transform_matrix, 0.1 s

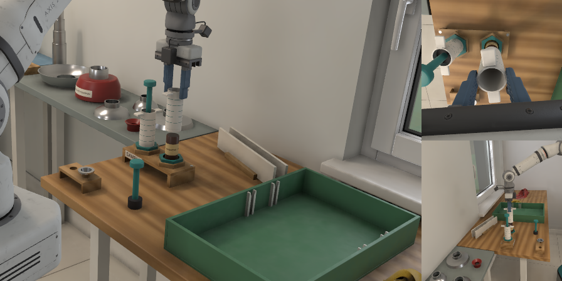R 724 43 232, 0 0 -100, -16 -99 0, 40. Camera -458 -668 639, 83 42 -36, 48 -87 9
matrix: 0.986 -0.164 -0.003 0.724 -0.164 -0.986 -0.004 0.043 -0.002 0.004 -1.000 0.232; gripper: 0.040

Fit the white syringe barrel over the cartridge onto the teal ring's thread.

matrix: 0.986 -0.165 -0.003 0.724 -0.165 -0.986 -0.004 0.043 -0.002 0.004 -1.000 0.229; gripper: 0.030
